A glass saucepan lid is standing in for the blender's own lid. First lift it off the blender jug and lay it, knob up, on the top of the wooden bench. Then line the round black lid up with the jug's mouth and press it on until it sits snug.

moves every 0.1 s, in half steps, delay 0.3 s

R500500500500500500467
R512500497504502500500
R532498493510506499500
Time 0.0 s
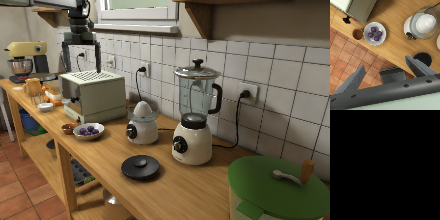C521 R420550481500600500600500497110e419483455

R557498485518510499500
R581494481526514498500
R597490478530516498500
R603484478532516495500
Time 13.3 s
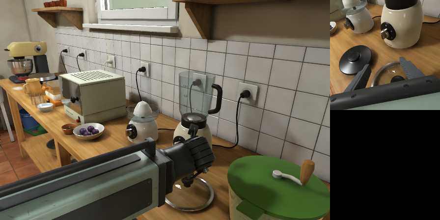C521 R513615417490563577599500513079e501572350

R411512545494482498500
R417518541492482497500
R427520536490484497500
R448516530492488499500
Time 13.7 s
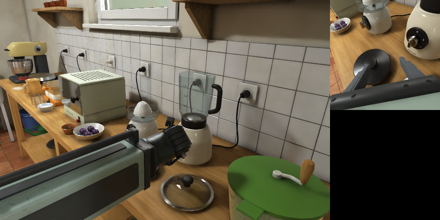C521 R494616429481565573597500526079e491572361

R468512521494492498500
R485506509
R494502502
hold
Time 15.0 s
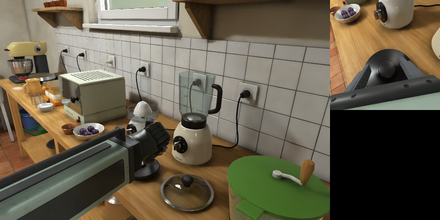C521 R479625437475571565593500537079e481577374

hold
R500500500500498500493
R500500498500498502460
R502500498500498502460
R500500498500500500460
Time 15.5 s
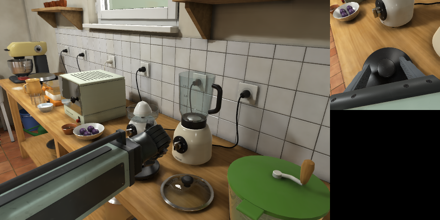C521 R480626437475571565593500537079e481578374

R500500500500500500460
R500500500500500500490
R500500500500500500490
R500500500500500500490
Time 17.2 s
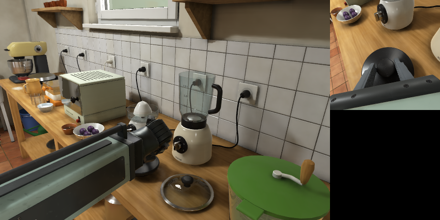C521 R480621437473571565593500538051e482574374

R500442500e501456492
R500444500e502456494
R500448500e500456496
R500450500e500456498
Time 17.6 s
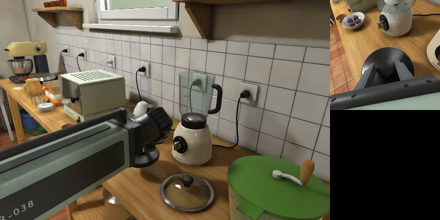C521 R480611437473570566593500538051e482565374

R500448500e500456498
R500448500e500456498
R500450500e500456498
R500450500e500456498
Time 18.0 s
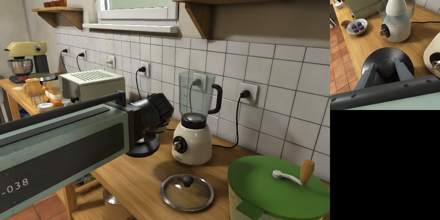C521 R480601437473570566593500538051e482555373

R500450500e500456498
R500448500e500456498
R500448500e500456498
R500448500e500456496
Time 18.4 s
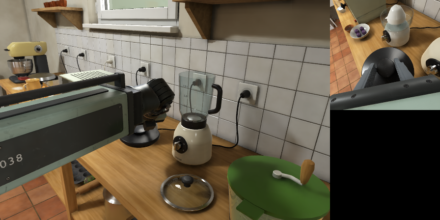C521 R480591437473570566593500538051e482545373

R500448498e500456496
R500448498e500456496
R500450500e500456500
R500450500e500456500
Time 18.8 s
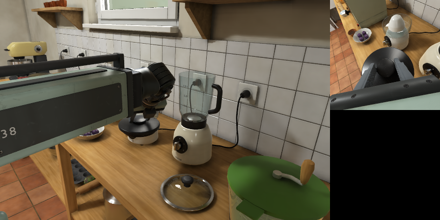C521 R480581437473570566593500538051e482535373

R500450500e500456500
R500450500e500456498
R500450500e500456500
R500448500e500456498
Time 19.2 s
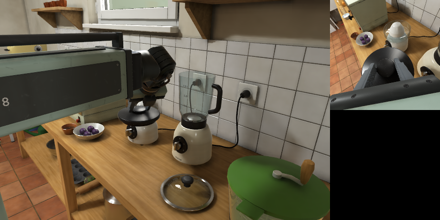C521 R480571437473570566593500538051e482525373

R500448500e500456498
R500448500e500456498
R500448500e500456498
R500448500e500456498
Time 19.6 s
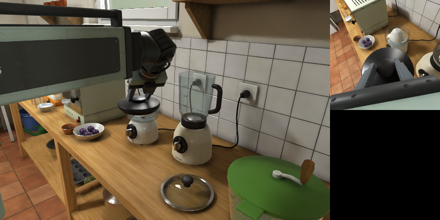C521 R480561437473570566593500538051e482515373

R500450500e500456500
R500450500e498456500
R500450500e500456498
R500448500e500456498
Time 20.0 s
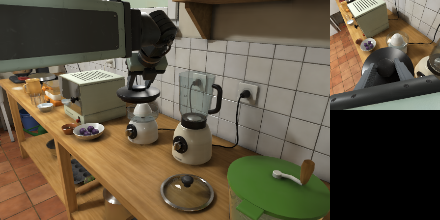C521 R480551437473570566593500538051e482505373

R500450500e500456498
R500456500e498456502
R500462500e496458504
R500472500e498468502
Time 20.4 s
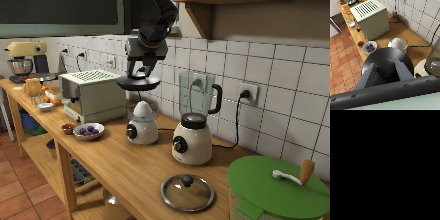C521 R480542437473570566593500538051e482495373

R500480500e498480500
R500488500e498490500
hold
hold
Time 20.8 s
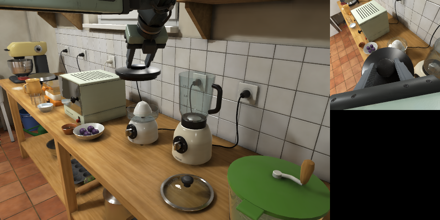C521 R480534437473571565593500538051e482486374

hold
R513500507500506500500
R527500514500514498500
R542500523500524498500
R555498530500530500500
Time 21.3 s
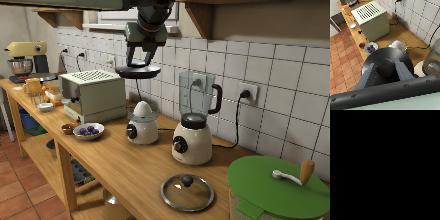C521 R480533437474571565593500537051e482485374

R563498533500532500500
R565498535500534498500
R565498535500536498500
R565498535500536500500
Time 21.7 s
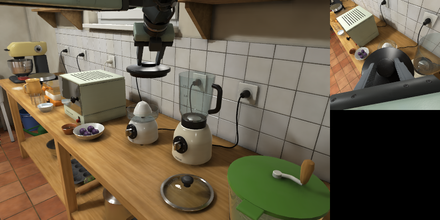C521 R490533442486571569598500520051e483485377

R567498535500536500500
R569498533500536498500
R567498531500534498500
R567498533500534500500
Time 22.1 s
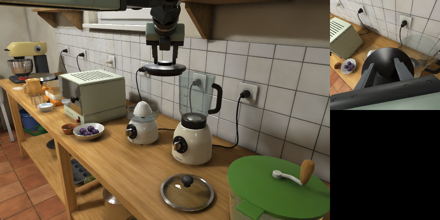C521 R504533450504571570600500494051e486485383

R567498533500536500500
R565500531500536498500
R560498527500534498500
R554498526500530498500
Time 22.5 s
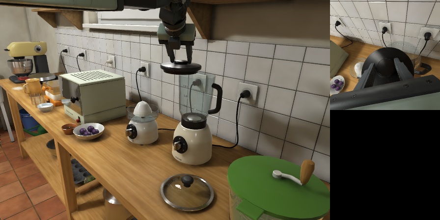C521 R519533457522571567595500469051e489485391

R542498519500522500500
R527498512500514500500
R512498505500508500500
hold
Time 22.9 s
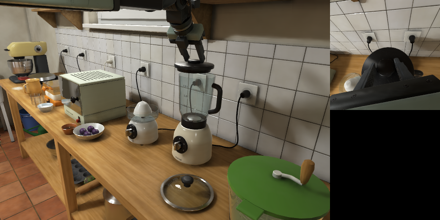C521 R531533463537571560585500448051e492485402

hold
hold
R502504498
R500518500e502518500
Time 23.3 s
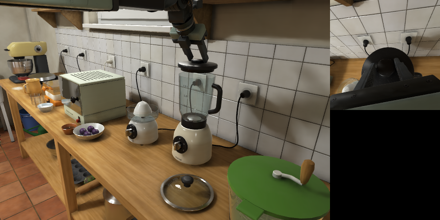C521 R534533464540571558582500443051e493485405

R500534500e500534500
R500542500e500542500
R500538500e500540498
R500526500e500528500
hold
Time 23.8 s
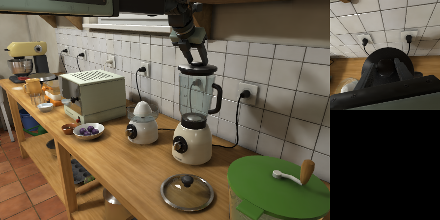C521 R534536464540571558582500443051e493489405

hold
hold
R500512500
hold
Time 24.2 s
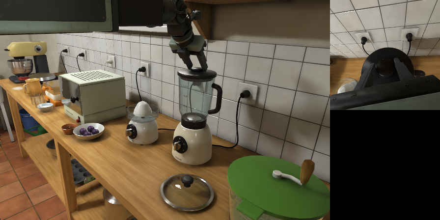C521 R534540464541569559583500444051e492494405

R500510500496500502500
R500504500498500500500
R500502500500500500514
R500500500500500500509
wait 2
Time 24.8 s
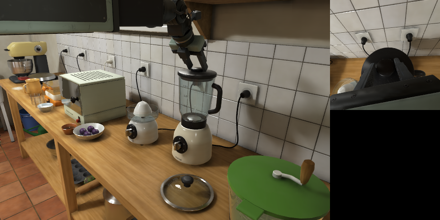C521 R534541464541569560583500444051e492494404

hold
hold
R498494498502500498508
R496482496507500493500
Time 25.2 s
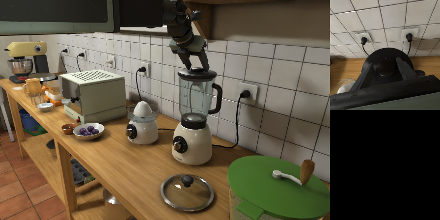C521 R534541464541569560583500444060e492494404

R485470493515498491500
R461458487519496488500
R435454487521494486500
R409460489517490489500
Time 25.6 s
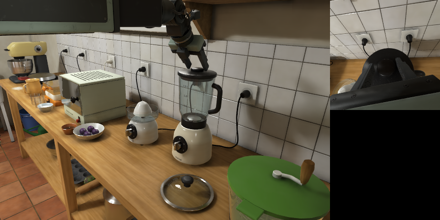C521 R533539464542567561583500444068e491494402

R399468492513488491500
R401472492511488493500
R411476493510488495500
R434482497508490497500
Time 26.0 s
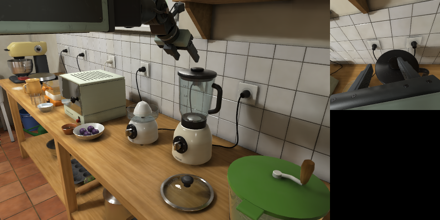C521 R520531461544554572585500448068e477494392

R460490499506494498500
R484496499
hold
hold
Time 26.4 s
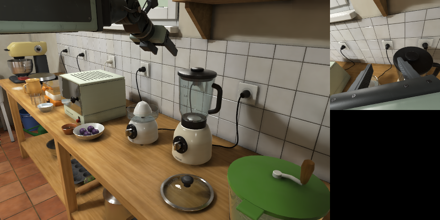C521 R503526460541547578589499454068e463494385

hold
hold
hold
hold
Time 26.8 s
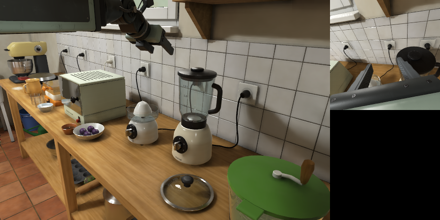C521 R500525460540546579589499455068e461494384

hold
hold
hold
hold
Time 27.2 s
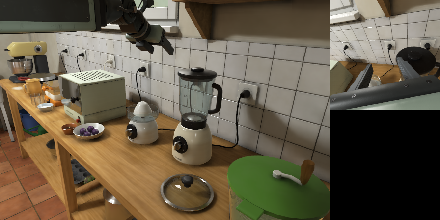C521 R500525460540546579589500455068e461494384

hold
hold
hold
hold
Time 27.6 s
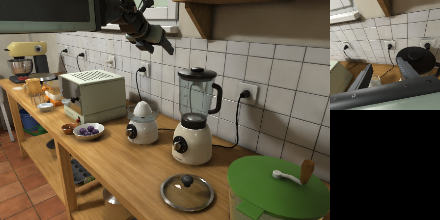C521 R500525460540546579589500455068e461494384

done
